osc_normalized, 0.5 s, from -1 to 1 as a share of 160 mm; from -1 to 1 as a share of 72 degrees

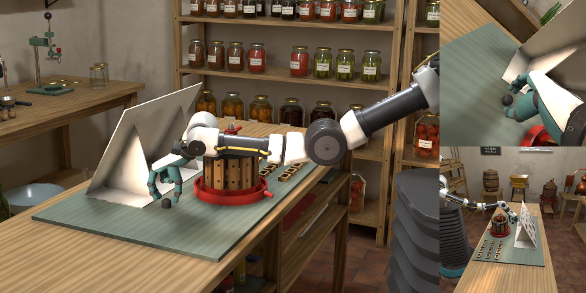R 700 -308 42, -1 0 -100, 92 -40 -1, 40, tips 15 19 124, 24 74 125, 6 74 125, -10 40 66, -22 40 59. Base. Camera 483 1191 639, 5 -96 -29, -100 -5 0

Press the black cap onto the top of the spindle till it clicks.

[0.000, -0.001, -0.039, 0.000, 0.000, 0.000, 0.54, 0.001, 0.030, 0.000, 0.000, -0.040, 0.000, 0.000, -0.040, 0.000, 0.000, 0.000, 0.000, 0.000, 0.000, 0.000, 0.000, 0.000, 0.000]
